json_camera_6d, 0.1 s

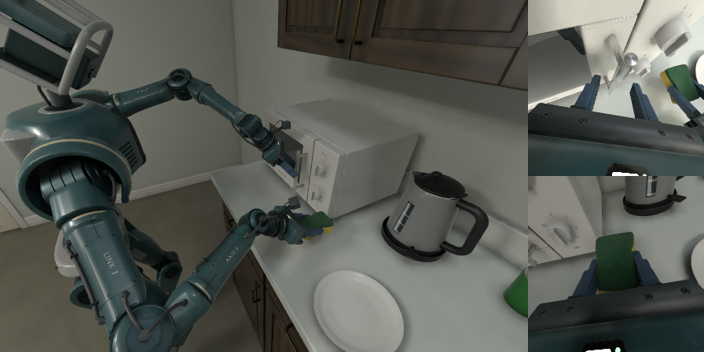R 143 144 699, 81 13 57, 45 49 -75, 52. L 102 -24 810, 69 63 34, -9 55 -83, 49. Camera 1494, 0 -83 -55
{"right": {"position": [0.143, 0.144, 0.699], "rotation": [0.375, -0.865, -0.335, 0.452, 0.486, -0.748], "gripper": 0.052}, "left": {"position": [0.102, -0.024, 0.810], "rotation": [0.714, -0.546, -0.439, -0.091, 0.549, -0.831], "gripper": 0.049}}

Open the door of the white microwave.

{"right": {"position": [0.143, 0.144, 0.699], "rotation": [0.374, -0.865, -0.335, 0.452, 0.486, -0.748], "gripper": 0.050}, "left": {"position": [0.114, -0.022, 0.809], "rotation": [0.712, -0.548, -0.439, -0.092, 0.547, -0.832], "gripper": 0.014}}
